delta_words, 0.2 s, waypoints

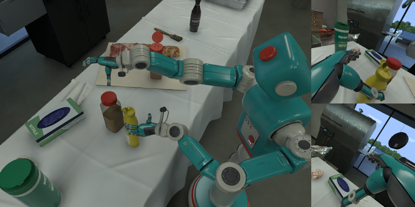R -192 536 544, -59 77 -25, -79 -49 37, 63, tips 10 -19 75, 14 80 75, 3 81 76, -8 82 73, -19 78 60. L -60 690 478, -46 37 81, 87 0 50, 63, tips 10 16 77, 14 -77 77, 3 -78 78, -8 -78 76, -19 -76 62. Camera 949, 0 78 63, 100 -1 0

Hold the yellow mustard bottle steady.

R down 2t500500500i500500500m500500500r500500500l500500500 L down 2t500500500i500500500m500500499l500500500
